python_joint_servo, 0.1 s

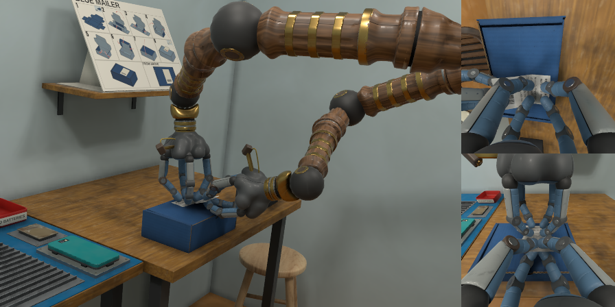R joints 17 68 -120 108 -7 -93 -113, 702 56 902, 93 0 -38, -27 -71 -65, 2, tips 0 -11 177, 11 0 178, 0 11 179, -11 0 178. L joints 13 91 -118 63 110 -71 -90, 778 60 892, -14 1 -99, 70 71 -9, 26, tips 0 21 177, 24 0 179, 0 -25 179, -22 -2 177. Torso joints 373. Base. Camera 55 1140 1309, 47 -85 -21, -86 -50 11
right.servo_j([0.300, 1.189, -2.088, 1.879, -0.122, -1.628, -1.975])
right.gripper.move(0.002)
right.move_thumb(0.000, -0.011, 0.177)
right.move_index(0.011, 0.000, 0.178)
right.move_middle(0.000, 0.011, 0.179)
right.move_ring(-0.011, 0.000, 0.178)
left.servo_j([0.226, 1.587, -2.068, 1.105, 1.923, -1.243, -1.569])
left.gripper.move(0.026)
left.move_thumb(0.000, 0.021, 0.177)
left.move_index(0.024, 0.000, 0.179)
left.move_middle(0.000, -0.025, 0.179)
left.move_ring(-0.022, -0.002, 0.177)
torso.move(0.373)
base.move(0.000, 0.000, 0.000)

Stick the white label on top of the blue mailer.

right.servo_j([0.300, 1.191, -2.085, 1.872, -0.117, -1.619, -1.976])
right.gripper.move(0.000)
right.move_thumb(0.000, -0.006, 0.174)
right.move_index(0.001, 0.000, 0.172)
right.move_middle(0.000, 0.000, 0.172)
right.move_ring(0.000, 0.000, 0.172)
left.servo_j([0.263, 1.613, -2.102, 1.237, 1.829, -1.111, -1.462])
left.gripper.move(0.032)
left.move_thumb(0.000, 0.027, 0.180)
left.move_index(0.025, 0.000, 0.179)
left.move_ring(-0.026, 0.001, 0.180)
base.move(0.000, 0.000, -0.001)
